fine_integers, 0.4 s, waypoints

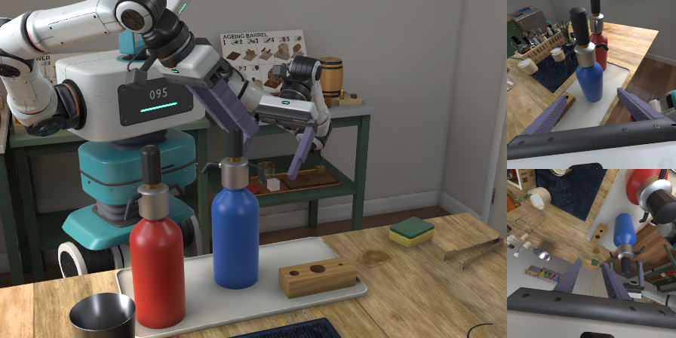R 575 -119 383, 16 59 -79, -99 10 -12, 52. L 431 74 214, 23 -71 -67, -95 -31 0, 124. Base. Camera 1322 -760 700, -69 62 -37, 67 74 0
57520,-11864,38339,-17431,18569,4564,5246,43138,7382,21434,20244,-14748,9029,12407,0,0,0

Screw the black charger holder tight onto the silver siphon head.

57511,-11854,38345,-17432,18574,4560,5245,43136,7496,21539,20237,-14742,9012,12407,0,4,3
